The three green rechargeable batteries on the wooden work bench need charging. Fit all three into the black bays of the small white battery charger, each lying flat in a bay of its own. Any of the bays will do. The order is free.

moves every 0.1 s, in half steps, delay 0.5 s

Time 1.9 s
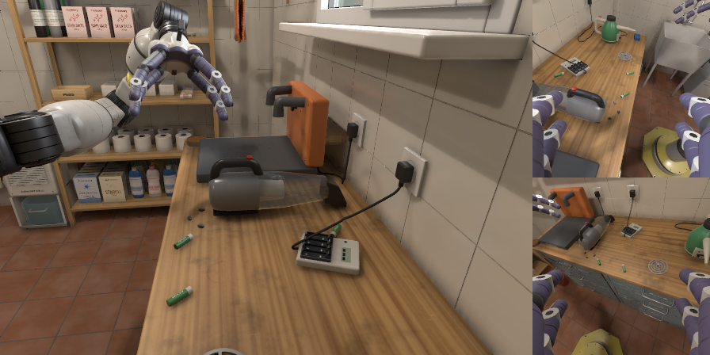C526 R413542320557563553555518419202t529383735i529616735m471616735r471384735e326574205 L446552468522559422408486463202t529617735i529383734m471383734r471617734e356584580

hold
R500496500 L500496500
R500486500e493478495 L500486500e496484501
R500474500e486460493 L500474500e491468502
R497460500e485446492 L498460501e491454502
R497448500e488440495 L498450501e497448503
R500450500e493444498 L500450500e501450502
R500452500e493446498 L502452499e501452502
R502454499e493448498 L502454499e498450501
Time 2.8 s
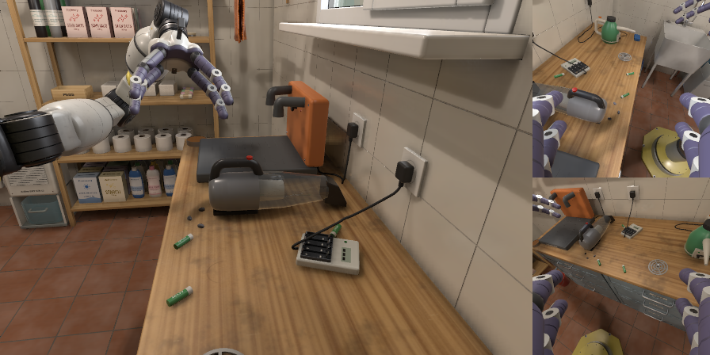C526 R414539320557563553555518419202t529383735i529616735m471616735r471384735e325570204 L446549468522559422408486463202t529617735i529383734m471383734r471617734e356581580

R500458500e493452498 L500458500e496454501
R500456500e495452497 L500454500e496454501
R500456500e495452497 L500454500e496454501
R499452498e495448497 L498454501e496452501
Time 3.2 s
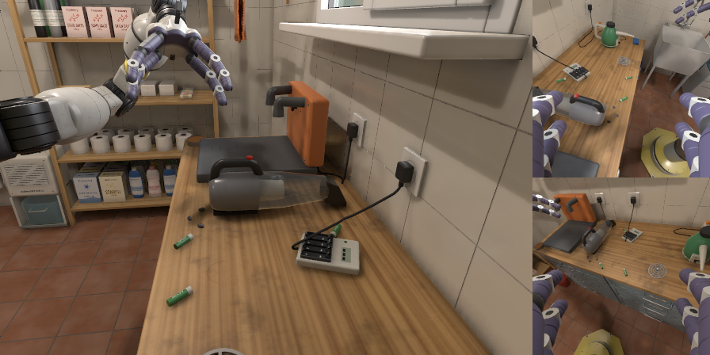C526 R413529321557563553555518419202t529383735i529616735m471616735r471384735e323558204 L446539468522559422408486463202t529617735i529383734m471383734r471617734e356570580

R500454500e495450497 L500456500e496454501
R500458500e496454498 L500458500e496456501
R501460502e496456498 L500460500e497458500
R500458500e496454498 L500458500e497454500
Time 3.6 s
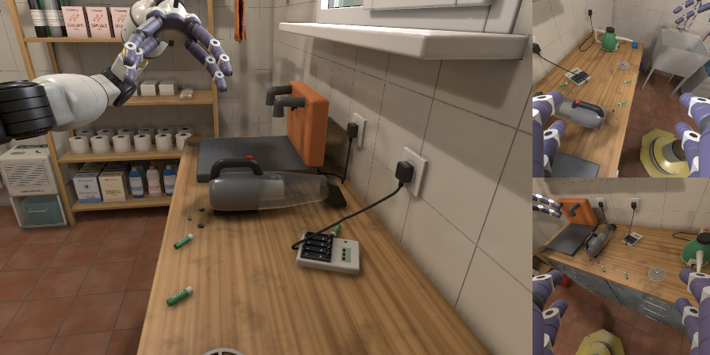C526 R413520321557563553555518419202t529383735i529616735m471616735r471384735e322548203 L446530468522559422408486463202t529617735i529383734m471383734r471617734e356560580

R500456500e496452498 L500456500e497454500
R500460500e495454497 L500460500e493454501
R502470499e493462495 L500470500e490462500
R500486500e493478495 L500484500e490476500
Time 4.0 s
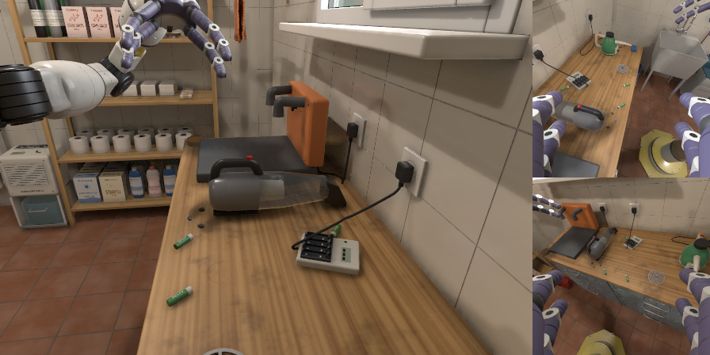C526 R413510321557563553555518419202t529383735i529616735m471616735r471384735e321538203 L446521468522559423408486463202t529617735i529383734m471383734r471617734e355551580

hold
hold
hold
hold
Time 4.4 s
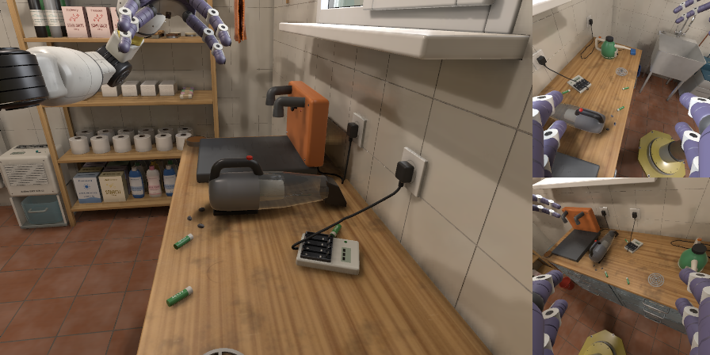C526 R413503321557563553555518419202t529383735i529616735m471616735r471384735e320529202 L446513468522559423408486463202t529617735i529383734m471383734r471617734e354542581

L500500500
hold
hold
hold
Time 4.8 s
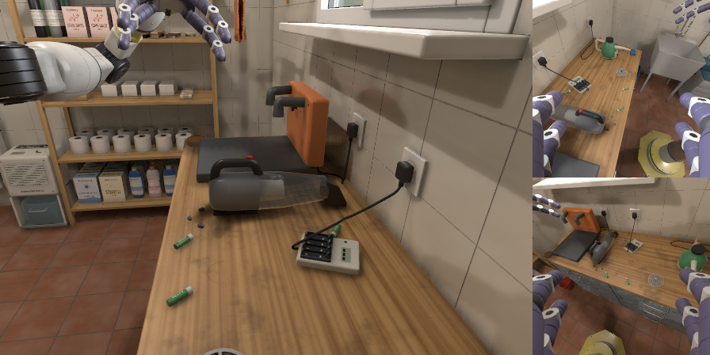C526 R413502321557563553555518419202t529383735i529616735m471616735r471384735e319528202 L446512468522559422408486463202t529617735i529383734m471383734r471617734e353540581

hold
hold
hold
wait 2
Lt500499500i500501500m500501500r500499500
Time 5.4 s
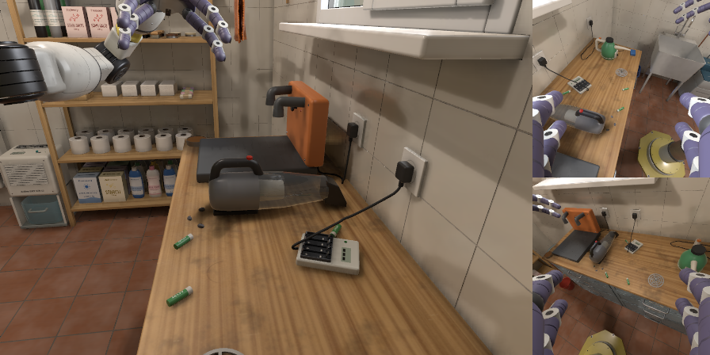C526 R413502321557563553555518419202t529383735i529616735m471616735r471384735e319528202 L446512468522559422408486463202t529617735i529383734m471383734r471617734e353541581

L501502494502500499500t500488500i500512500m500512500r500488500
L501508486506502498500i500512500m500512500r500488500
L501518473511504494500t500490500i500511500m500511500r500489500
L502526462516504492500t500494500i500511500m500511500r500489500
L503536448523506486500t500495500i500511500m500511500r500489500
L503542435527510485500t500494500i500511500m500511500r500489500
L506554420531514484500t500493500i500511500m500511500r500489500
L508564410534516485500t500492500i500511500m500511500r500489500
L507570406534518485500t500492500i500511500m500511500r500489500
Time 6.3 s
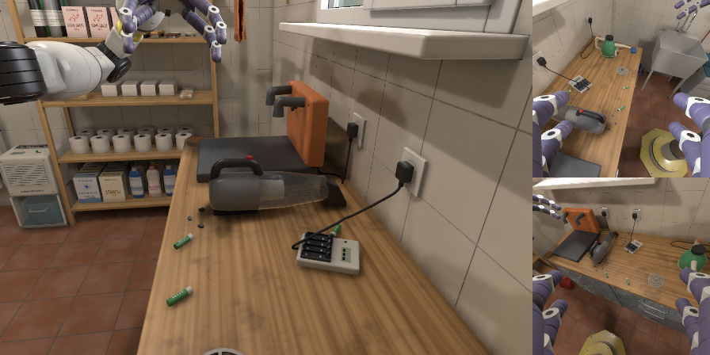C526 R414502321557563553555518419202t529383735i529616735m471616735r471384735e319528202 L447515465522563425407490464181t529604735i529397735m471397735r471603735e356538581

L506570407531520487500t500492500i500511500m500511500r500489500
L506568410527520488500t500491500i500512500m500512500r500489500
L509562417524520491500t500491500i500512500m500512500r500488500
L507558421522520492500t500491500i500512500m500512500r500488500
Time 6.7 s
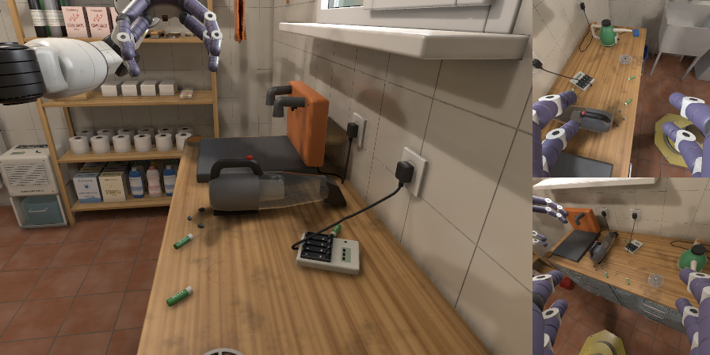C526 R413502321557563553555518419202t529383735i529616735m471616735r471384735e319528202 L448526451524575438404507471158t529595735i529411735m471412735r471588735e372529579

L506558422522522495500t500491500i500512500m500512500r500488500
L506562420520522496500t500490500i500512500m500512500r500488500
L508564418519522497500t500490500i500512500m500512500r500488500
L510570411519526497500t500490500i500512500m500512500r500488500
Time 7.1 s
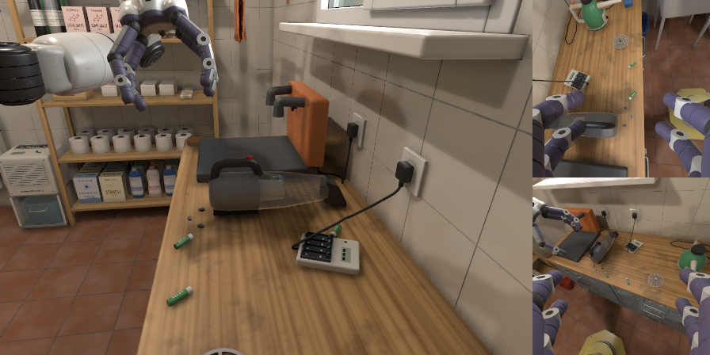C526 R414502321557563553555518419202t529383735i529616735m471616735r471384735e319528202 L450540433525585453403521487133t529584735i529426735m471426735r471575735e401523570

L509574404518530500500t500489500i500512494m500512494r500488494
L511580397517532502500t500488499i500512486m500512486r500488486
L511580397513532503500t500488500i500512479m500512479r500488479e584510394
L509580399508534504500t500488496i500511482m500511482r500489482e563504406
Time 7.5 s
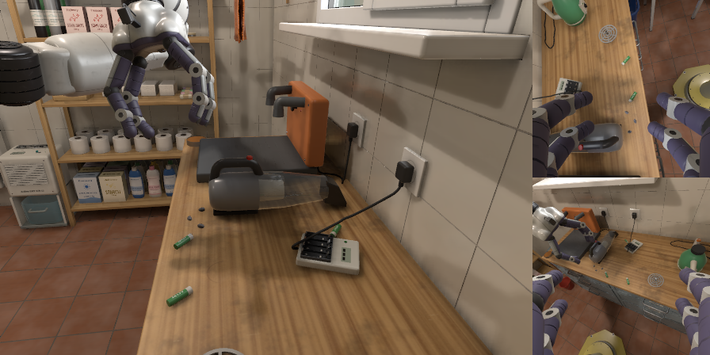C526 R413502321557563553555518419202t529383735i529616735m471616735r471384735e319528202 L451553417521591463403525506106t529572735i529440735m471440735r471560735e431527552

R497498500 L511580397505536506500t500488490i500511490m500511490r500489490e553514414
L512582399501534507500t500489484i500510497m500510497r500490497
L516572409495532507500t500488480i500511499m500511499r500488499
L510562424491528508500t500489487i500505500m500505500r500495500
